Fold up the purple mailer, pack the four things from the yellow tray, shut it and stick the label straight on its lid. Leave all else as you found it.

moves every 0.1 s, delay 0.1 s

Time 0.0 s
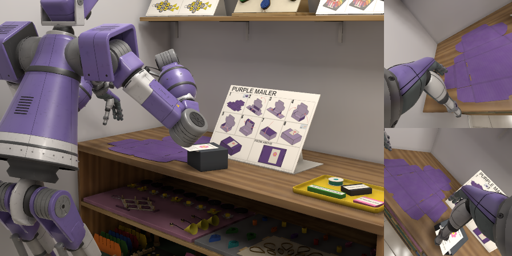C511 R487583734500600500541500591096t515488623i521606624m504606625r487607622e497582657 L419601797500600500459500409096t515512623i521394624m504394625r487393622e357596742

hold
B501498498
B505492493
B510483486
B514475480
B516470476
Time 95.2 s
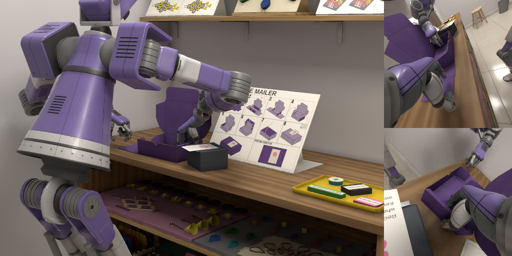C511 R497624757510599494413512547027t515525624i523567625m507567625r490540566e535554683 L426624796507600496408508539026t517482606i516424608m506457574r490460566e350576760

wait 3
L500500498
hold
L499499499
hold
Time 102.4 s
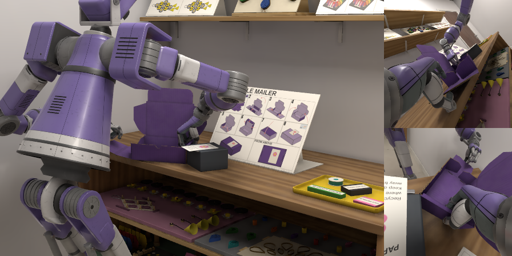C511 R497624757511599497404512526004t513532624i523551625m506551624r490543556e534554687 L425621774565576503424565509026t516482607i516424608m506457574r490460566e333586721

L511494498e500499504
L512496498
L511498498
L508499498
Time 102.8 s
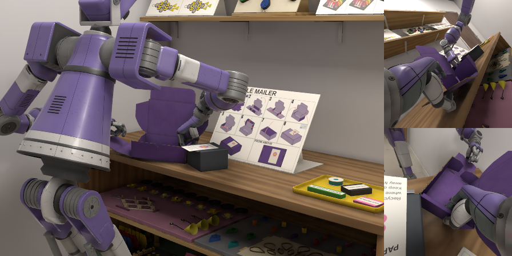C511 R497624757511599497404512526004t513532624i523551625m506551624r490543556e534554687 L429619773566575503425565509026t516482607i516424608m506457574r490460566e333586722

Lt501499500
Rt506530487i498492497m499485491
hold
L500501500i500503500
L499503499500500502500t500500499i500505500
L497505499500500503500t500500499i501505500
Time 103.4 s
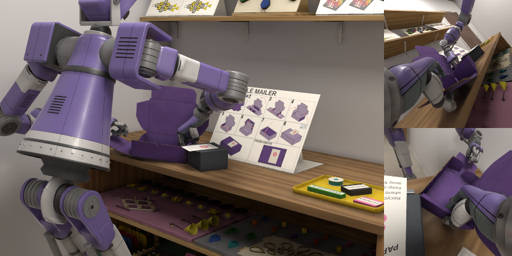C511 R498624757511599497404511526004t514532624i523551625m506551624r490543556e534554687 L431618773566575503425565509026t516482607i516425608m506457574r490460566e334587723

L497505500500500504500t500501500i501505500
L498504500500500504500i501505500
L498504500501500503500i500505500
L498504500501500503500i500505500
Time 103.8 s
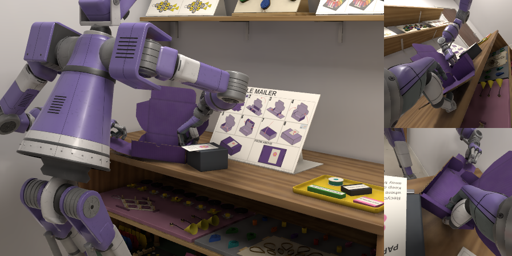C511 R497624757511599497404511526004t514532624i523551625m506551624r490543556e534554687 L430620773562578503422561509023t516482606i517432608m506457574r490460566e333585723

L498503501501500503500i500505500
L498503501501500504500i501505500
Rm499484490 L498503501501500504500i501505500
L498503501500500503500i501505500
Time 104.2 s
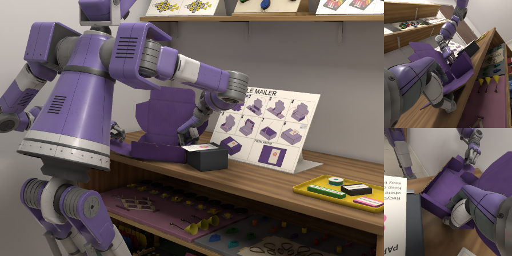C511 R497624757511599497404511526004t514532624i523551625m506551624r490543556e533554687 L428622773558581504419558510020t516483607i518438608m506457574r490460566e332584724

L498503501500500503500i500505500
L498503501501500504500i500505500
L498502500501500504500i501505500
L498502500501500503500t500499500i500501499
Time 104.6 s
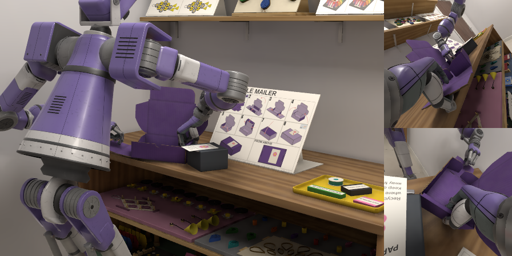C511 R497624757511599497404511526004t514532624i523551625m505551623r490543556e534554687 L427623773554584505416554511017t516483607i518444608m506457574r490460566e331583726

Lt500494499i500504497m500500499r500500499
Lt501488498i502508494m500500497r500500497
Lt502483495i503513491m500500497
Lm500500497r500500497
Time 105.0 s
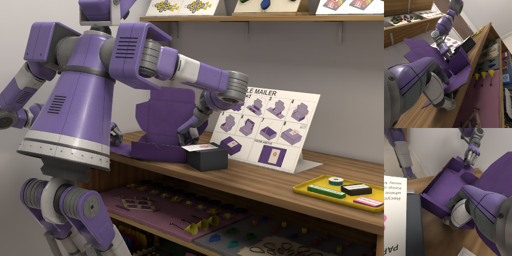C511 R497624757511599497404512526004t514532624i523551625m505551623r490543556e533554687 L427624773552585506415551511009t516477606i520450605m506457573r490459565e330582726

Lt502485494i502512494m500500497r500500497
Lt501486494i502513495m500500497
Lt501487492i503514493m500500497r500500497
Lt501487490i503514491m500500497
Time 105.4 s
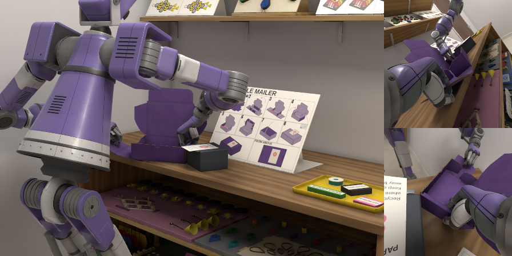C511 R497624757511599497404512526004t514532624i523551625m505551623r490543556e533554687 L427624773552585506415551511000t518469608i520453604m506457569r490459561e330582726

Lt501487489m500500497r500499497
L501499501500500502500
L504488500501500508500m500499498r500499498
L509476498503500514500
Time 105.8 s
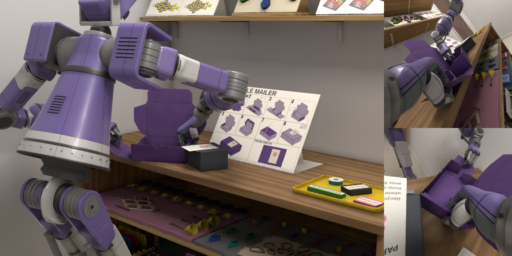C511 R497624757511599497404512526004t514532624i523551625m505551623r490543556e533554687 L427624773552585505415551512000t517468608i520453605m506456565r490459557e330581727

L515472496504500517500
L520475495504500518500m500499499r500499499
L524479494504500519500
Rt505531486i499493497m500485491 L529481493504500519500i504514489
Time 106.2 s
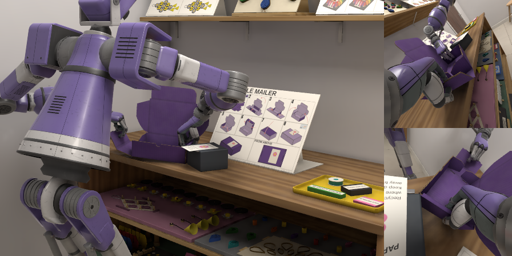C511 R498624757511599497404512526004t514532624i523551625m505550623r490543556e534554687 L431614772531594510406530514000t517467608i520453606m506455564r490458556e328570742

L535485491504499519500
L539488490504499517500t503485488i503511489m500502499
Ri499495498m500487492 L540491488503499515500m500501499
L535494489502499513500t504482485i503513488m500502499
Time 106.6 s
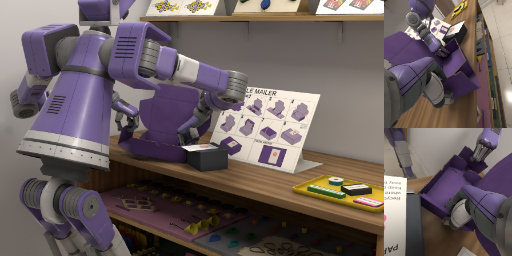C511 R498624757511599497404512526004t514531624i523550625m505550623r490543556e534554687 L441609771503598518401500515003t515472612i520455607m506453564r490457556e346578755

L526496489500500506500i504516484
L512499495500500502500t504489492i504516484m500501498
Lt504490493
L500500499
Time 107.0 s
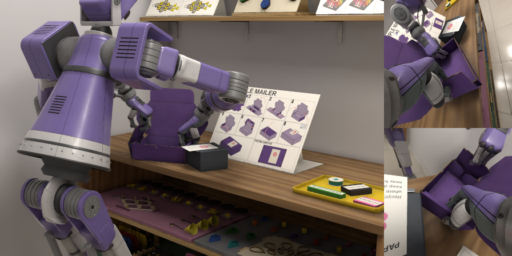C511 R498624757511599497404511526004t514532623i524551625m505550623r490543556e534554687 L450607768490597520402487514000t515466607i520452608m506455563r490457556e363582760

hold
R499502499
R499501499 L501499500
R499499499499501500500 L501498502500501500500
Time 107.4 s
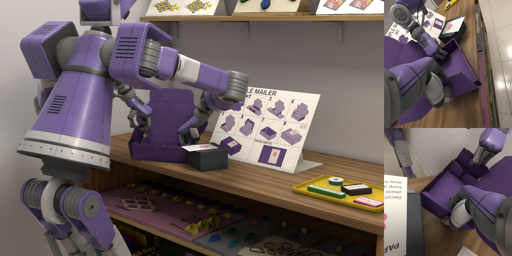C511 R498624757511599497404512526004t514532623i524551625m505550623r490543556e534554687 L450607768490597520402487514000t515466607i520452608m506455562r490457556e363583760

R499499500499505501500 L503498509500505500500
R500500502500509500500 L505499516500509499500
R501500502500512500500 L507500520500511499500
R500500502500511500500 L506500519500510500500
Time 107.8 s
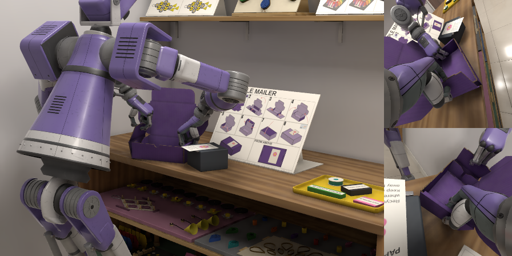C511 R498624757511599496406512532004t515532623i524552625m505550623r490543556e534554686 L451607771492598521403487521000t515466607i520452608m506455562r490457556e363581762

L504500511500506500500t503491493i504517484
L502500504
Rt504531487i498493497
hold
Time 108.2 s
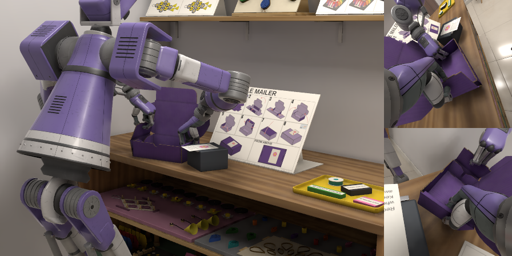C511 R498624758510599495410512541004t515532623i524552625m505550623r490543556e534554685 L453607776494598521406487531000t515466607i520452608m506455562r490457556e365579764

R500500500500501500500 Lt503492495i503514487
Lt503495499i502511494m500501503
Lt502505510i499491513m499502524r500500502
Lt501527518i500461519m498480552r500501505
Lt495540513i501451514m499446555r500503507
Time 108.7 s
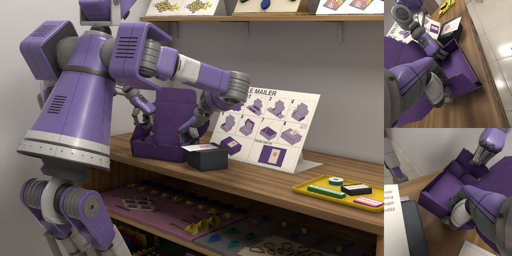C511 R498624758510599495410511542004t515533623i524552625m505551623r490543556e535554685 L453607776494597521406487531000t515468610i519453612m506458570r490457556e365579764

Lt499534505i505461503m501445534r500502507
Lt500519499i505478497m502465509r500501505
Lt502508499i503489498m501483500r500500503
Lm500491499
